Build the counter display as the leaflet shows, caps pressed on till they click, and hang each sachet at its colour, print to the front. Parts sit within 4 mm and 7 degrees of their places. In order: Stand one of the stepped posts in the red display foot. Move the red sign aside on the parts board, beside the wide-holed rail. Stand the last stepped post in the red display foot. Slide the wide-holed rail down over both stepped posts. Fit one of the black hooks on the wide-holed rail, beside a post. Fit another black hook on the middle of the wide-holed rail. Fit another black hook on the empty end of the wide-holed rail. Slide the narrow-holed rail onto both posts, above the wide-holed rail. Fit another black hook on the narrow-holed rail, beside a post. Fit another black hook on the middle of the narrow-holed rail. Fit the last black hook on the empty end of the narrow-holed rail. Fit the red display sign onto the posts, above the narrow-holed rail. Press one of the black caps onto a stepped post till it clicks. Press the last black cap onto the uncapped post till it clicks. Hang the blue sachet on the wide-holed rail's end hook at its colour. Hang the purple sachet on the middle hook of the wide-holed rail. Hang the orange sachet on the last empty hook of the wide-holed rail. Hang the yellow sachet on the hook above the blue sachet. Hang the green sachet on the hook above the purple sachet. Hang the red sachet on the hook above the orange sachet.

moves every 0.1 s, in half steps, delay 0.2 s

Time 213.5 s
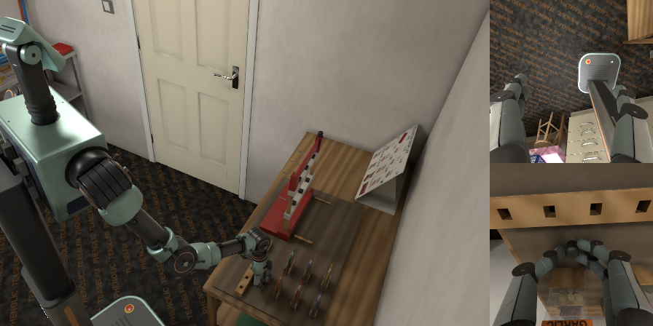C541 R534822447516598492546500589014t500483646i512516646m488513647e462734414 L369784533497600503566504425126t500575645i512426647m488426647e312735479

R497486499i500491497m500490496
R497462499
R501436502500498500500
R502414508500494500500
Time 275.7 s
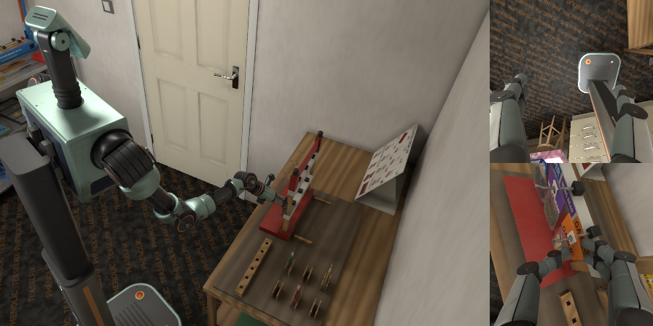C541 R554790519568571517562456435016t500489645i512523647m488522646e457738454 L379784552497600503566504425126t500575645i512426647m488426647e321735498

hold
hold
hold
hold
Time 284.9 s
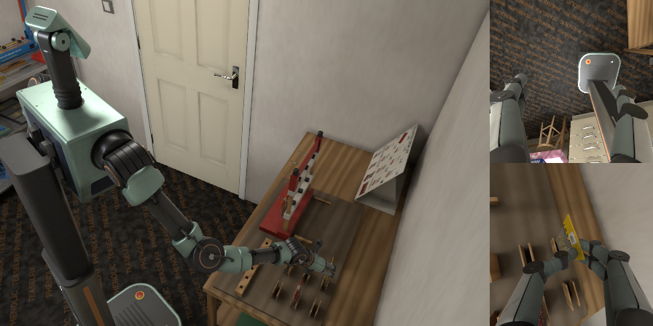C541 R590792443563575521567461437000t500501641i512516647m488516647e482722407 L379784552497600503566504425126t500575645i512426647m488426647e322735498

R483398545498490492500
R482402555499490491500
R481402561500490488500
R481408565503490489500
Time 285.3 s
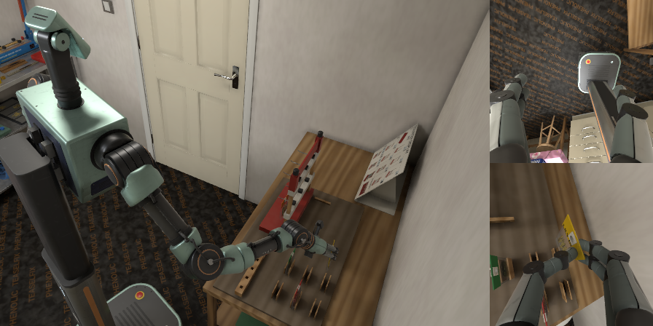C541 R588773450565573523568458440000t500501641i512516647m488516647e482716397 L379784552497600503566504425126t500575645i512426647m488426647e322735498

R480410571504492488500
R480412575508492486500
R479416574511494487500
R479418576514494489500
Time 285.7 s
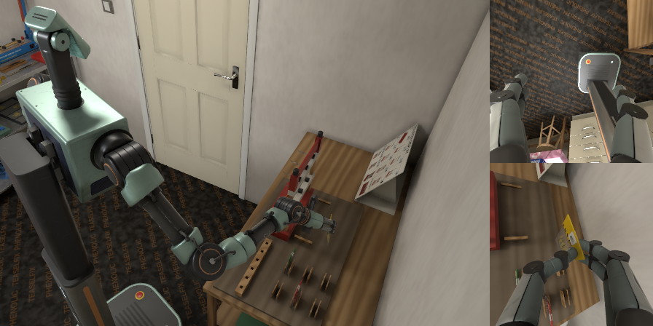C541 R585753463569567528568453444000t500501641i512516647m488516647e484713395 L379784552497600503566504425126t500575645i512426647m488426647e322735498

R477420577517496490500
R476420580519498489500
R475422581522498489500
R472424585525500492500
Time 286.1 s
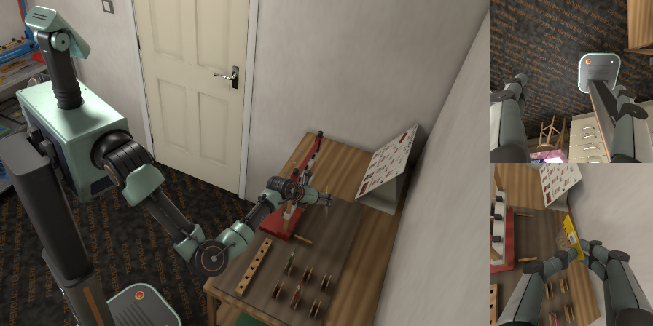C541 R581737479573558537567452443000t500501641i512516647m488516647e485716401 L379784552497600503566504425126t500575645i512426647m488426647e322735498

R472428585526502493500
R469432587526502496500
R467436591527502498500
R464446595529504501500
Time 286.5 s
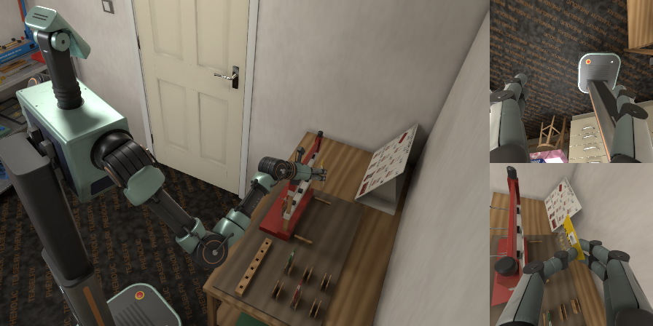C541 R576721497576546545564459435000t500501641i512516647m488516647e484723414 L379784552497600503566504425126t500575645i512426647m488426647e322735498

R463456597527504507500
R460472604523506511500
R461488606521508515500
R463514605513508518500
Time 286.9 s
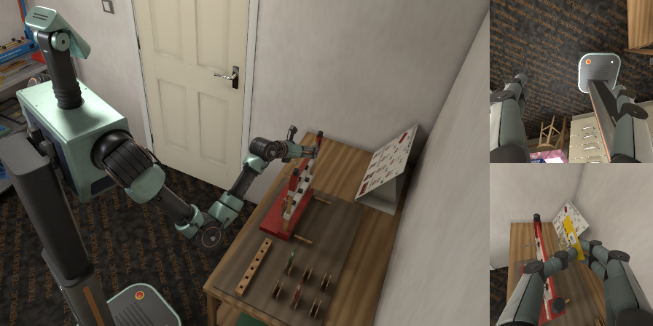C541 R570710516577538551562473427000t500501641i512516647m488516647e480729436 L379784552497600503566504425126t500575645i512426647m488426647e322735498

R466532598504506521500
R469550592494506520500
R474564584486506520500
R480578575479504520500
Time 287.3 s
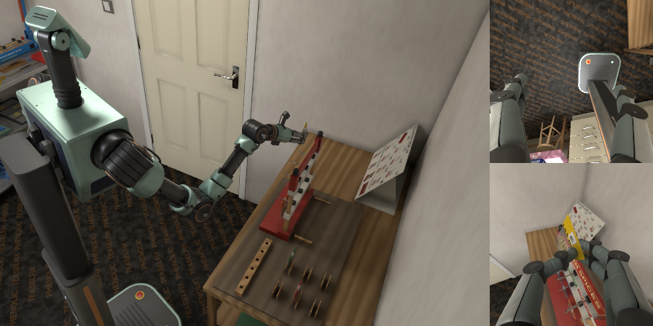C541 R563712538575543551561488421000t500501641i512516647m488516647e471729461 L379784552497600503566504425126t500575645i512426647m488426647e322735498

R485584568474502518500
R492586556469500514500
R498588546466498514500
R504584530463498513500
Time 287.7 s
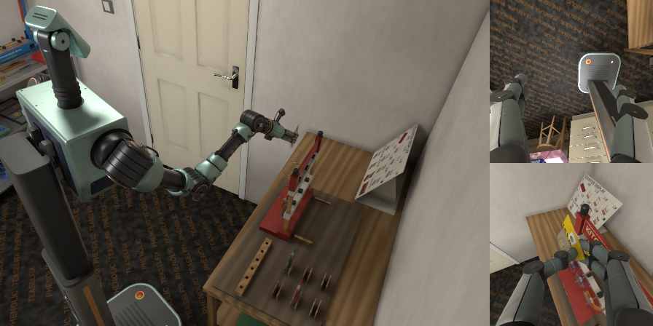C541 R559728555569559541560486421000t500501641i512516647m488516647e467722477 L379784552497600503566504425126t500575645i512426647m488426647e321735497

R509574515465498512500
R513556502473496510500
R515536491483496506500
R517518485
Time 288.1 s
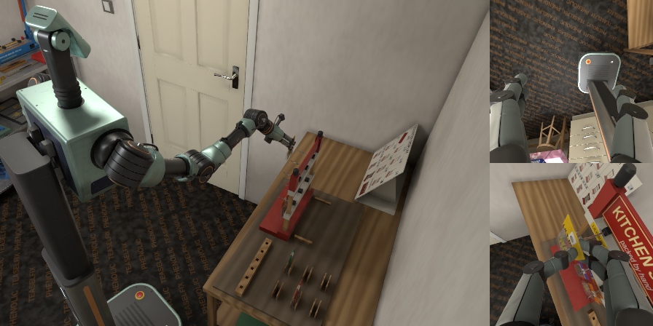C541 R559746562563574525562472427000t500501641i512516647m488516647e471710487 L379784552497600503566504425126t500575645i512426647m488426647e321735497

R515506486497500502500
R508500490
hold
hold
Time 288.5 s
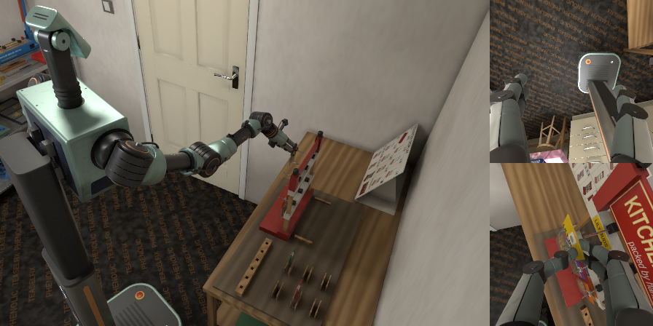C541 R563752561560578520564468431000t500501641i512516647m488516647e476705488 L379784552497600503566504425126t500575645i512426647m488426647e321735497

R499498498
R500498496
hold
hold
hold
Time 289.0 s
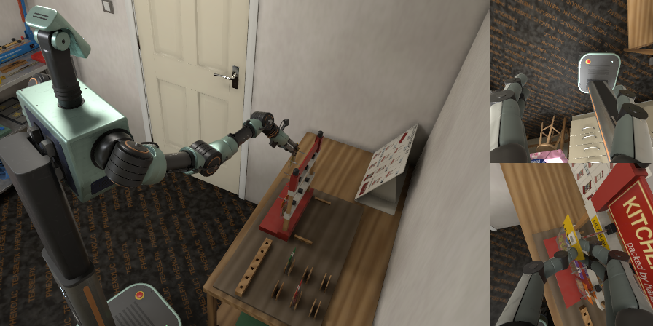C541 R563751560560578520565468431000t500501641i512516647m488516647e477704488 L379784552497600503566504425126t500575645i512426647m488426647e321735498

hold
hold
hold
R500498496
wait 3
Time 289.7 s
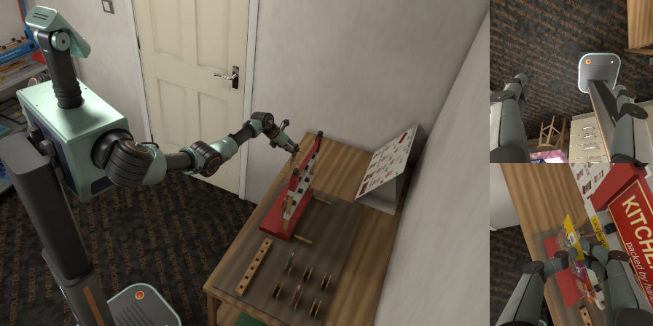C541 R564752560560578520565468431000t500501641i512516647m488516647e477704488 L379784552497600503566504425126t500575645i512426647m488426647e321735498

R501498495501500497500
R502500492500502496500
R505502490
R506500491499500498500
R509498492
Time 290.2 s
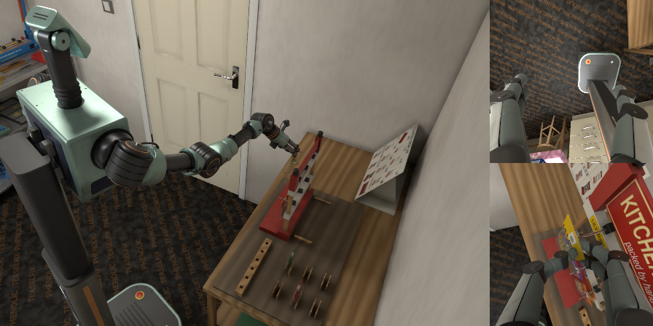C541 R564752559561577519564467430000t500501641i512516647m488516647e476705487 L379784552497600503566504425126t500575645i512426647m488426647e321735498

R509498492
R509498492
R508500490
R505500492
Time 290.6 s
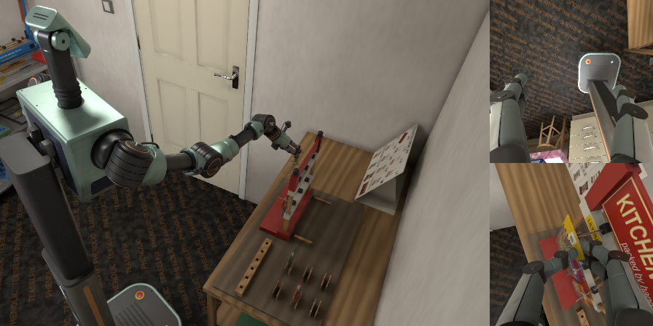C541 R566752558562577519563466430000t500501641i512516647m488516647e478704487 L379784552497600503566504425126t500575645i512426647m488426647e321735498

hold
hold
hold
R506500494498500497500
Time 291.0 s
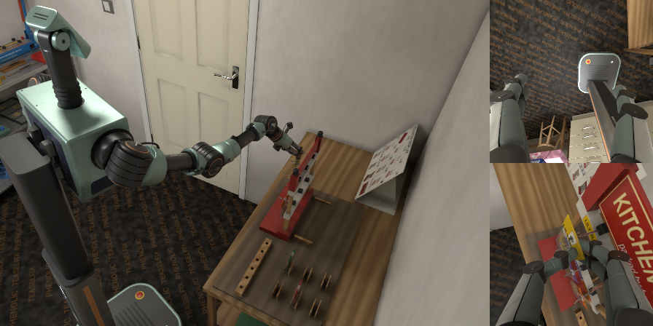C541 R568753557561577519564466431000t500501641i512516647m488516647e478704486 L379784552497600503566504425126t500575645i512426647m488426647e321735498

R513502490495500496500
R519502486496496493500
R523500484497490495500
R517504485498492497500
R508500490
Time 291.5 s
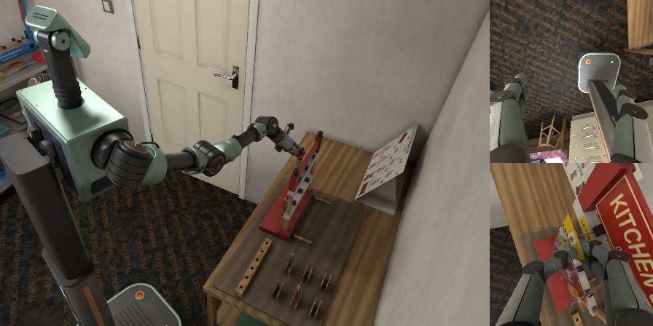C541 R570753556564575518563463432000t500501641i512516647m488516647e480703486 L379784552497600503566504425126t500575645i512426647m488426647e321735498

R500500496
hold
hold
hold
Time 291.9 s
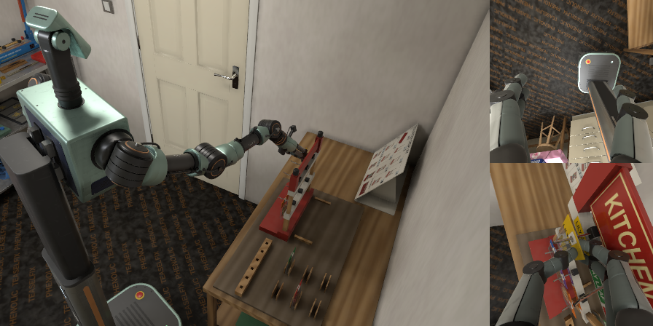C541 R573754554564574519565461435000t500501641i512515647m488516647e481703485 L379784552497600503566504425126t500575645i512426647m488426647e321735498

Rt500490505i500504500m500504500
Rt500489505i500503499m500503499
R498498497t500489505i500503499m500503499
Rt500491503i500505500m500504500
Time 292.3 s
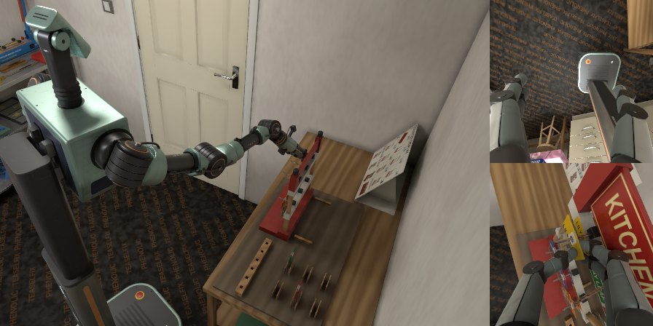C541 R573754554564574519565461435000t500500641i512516647m488516647e481703485 L379784552497600503566504425126t500575645i512426647m488426647e321735498

Rt500497501i500505501m500505501
Rt500499500m500504500
Rt500501499
hold
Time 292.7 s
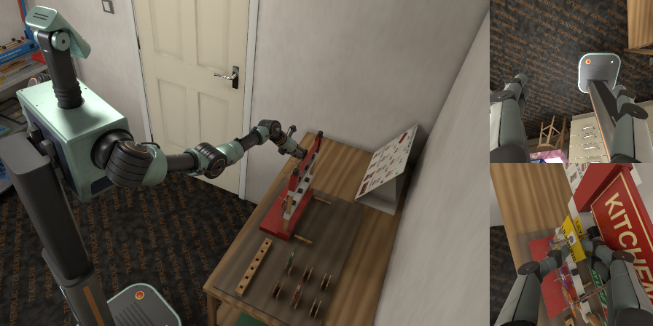C541 R573754554564574519565461435015t500488647i512521646m488520647e481703485 L379784552497600503566504425126t500575645i512426647m488426647e321735498

hold
hold
hold
hold
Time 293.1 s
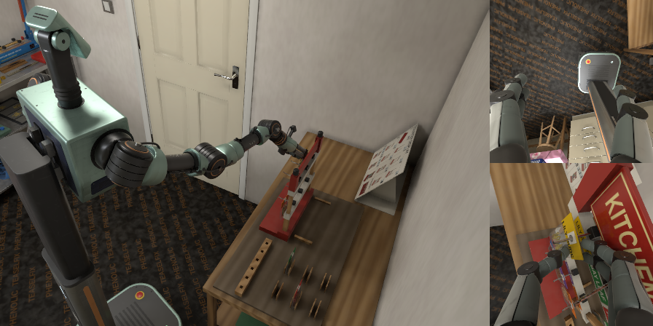C541 R573754554564574519565461435016t500489646i512523647m488523647e481703485 L379784552497600503566504425126t500575645i512426647m488426647e321735498

hold
hold
hold
hold
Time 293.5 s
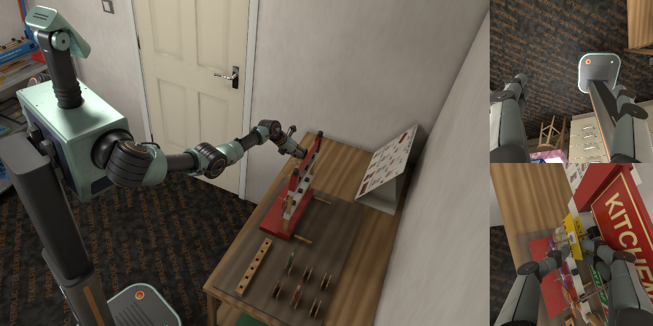C541 R573754554564574519565461435016t500489646i512523647m488523646e481703485 L379784552497600503566504425126t500575645i512426647m488426647e321735498

hold
hold
hold
hold
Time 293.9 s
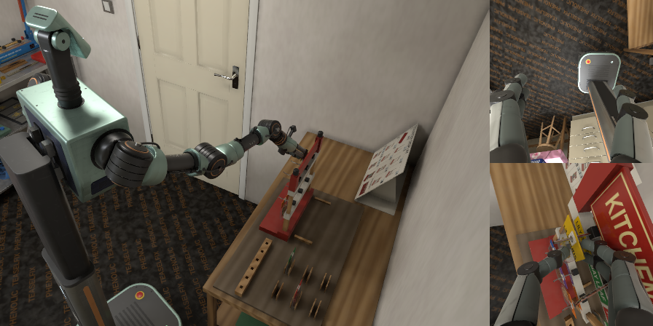C541 R573754554564574519565461435016t500489646i512523647m488523646e481703485 L379784552497600503566504425126t500575645i512426647m488426647e321735498

hold
hold
hold
hold
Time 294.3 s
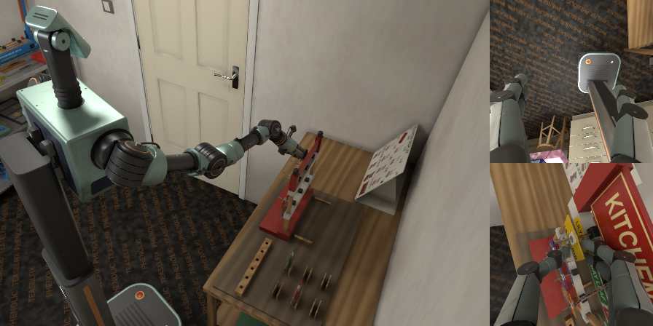C541 R573754554564574519565461435016t500489646i512523647m488523646e481703485 L379784552497600503566504425126t500575645i512426647m488426647e321735498

hold
hold
hold
hold
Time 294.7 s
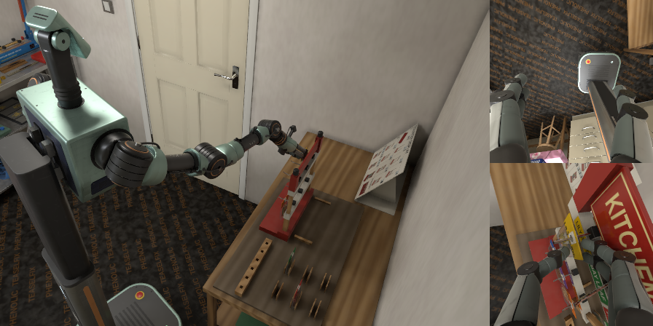C541 R573754554564574519565461435016t500489646i512523647m488523646e481703485 L379784552497600503566504425126t500575645i512426647m488426647e321735498

hold
hold
hold
hold
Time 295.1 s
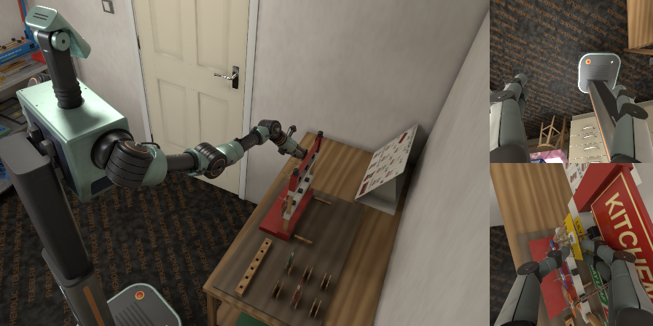C541 R573754554564574519565461435016t500489646i512523647m488523646e481703485 L379784552497600503566504425126t500575645i512426647m488426647e321735498

hold
hold
hold
hold
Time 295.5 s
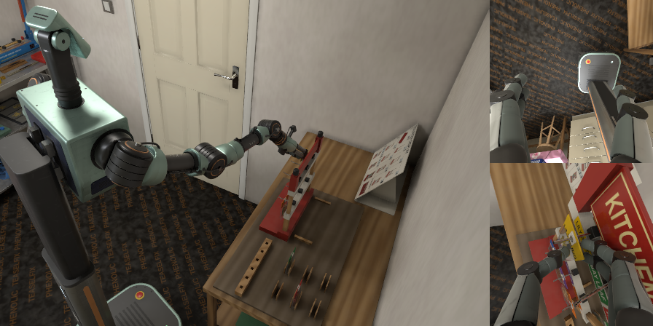C541 R573754554564574519565461435016t500489646i512523647m488523646e481703485 L379784552497600503566504425126t500575645i512426647m488426647e321735498

hold
hold
hold
hold
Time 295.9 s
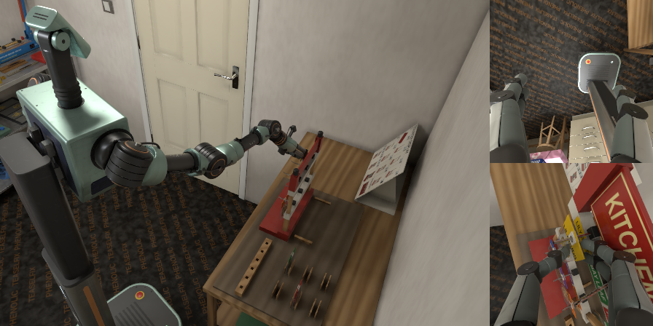C541 R573754554564574519565461435016t500489646i512523647m488523646e481703485 L379784552497600503566504425126t500575645i512426647m488426647e321735498

hold
hold
hold
hold
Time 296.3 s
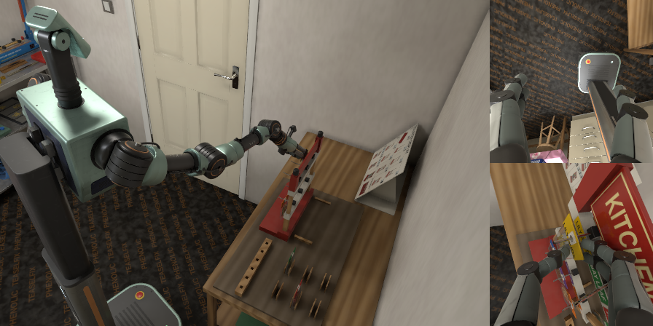C541 R573754554564574519565461435016t500489646i512523647m488523646e481703485 L379784552497600503566504425126t500575645i512426647m488426647e321735498

hold
hold
hold
hold
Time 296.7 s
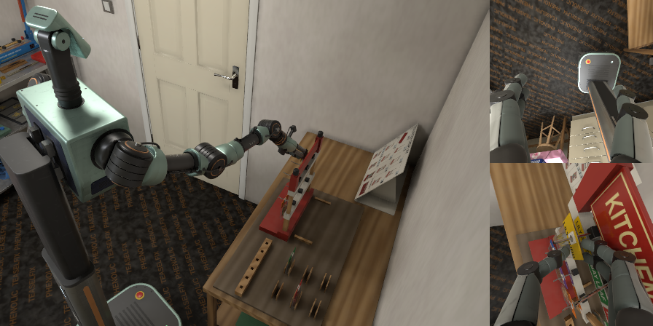C541 R573754554564574519565461435016t500489646i512523647m488523646e481703485 L379784552497600503566504425126t500575645i512426647m488426647e321735498

hold
hold
hold
hold
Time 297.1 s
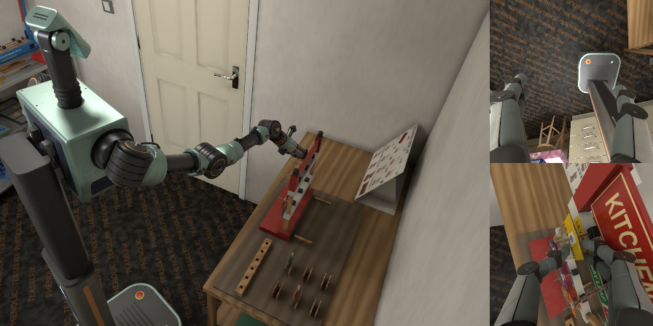C541 R573754554564574519565461435016t500489646i512523647m488523646e481703485 L379784552497600503566504425126t500575645i512426647m488426647e321735498

hold
hold
hold
hold
